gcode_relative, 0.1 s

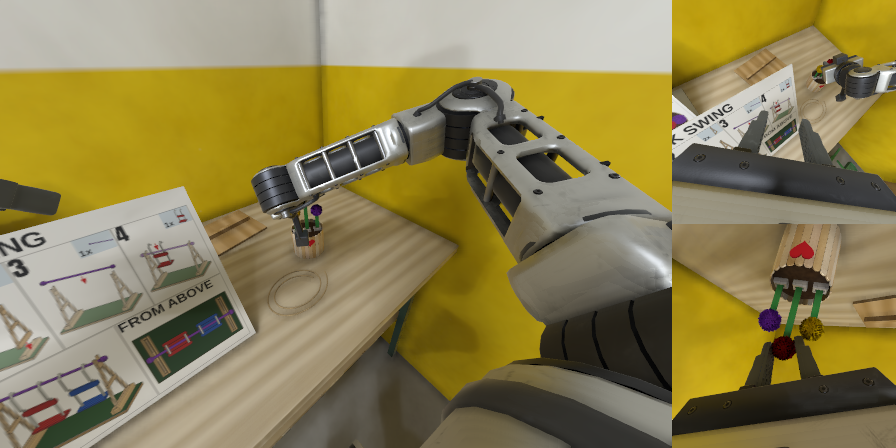R 555 -239 941, 67 -50 -55, 29 86 -42, 29. L 409 99 1119, 54 -46 -71, -65 -76 0, 44. Base. Camera 113 -47 1216, 68 -44 -59, -54 -84 0

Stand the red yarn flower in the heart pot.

T1 G91 G1 X0.0 Y0.0 Z0.1 A0.3 B0.2 C0.0 S39.3
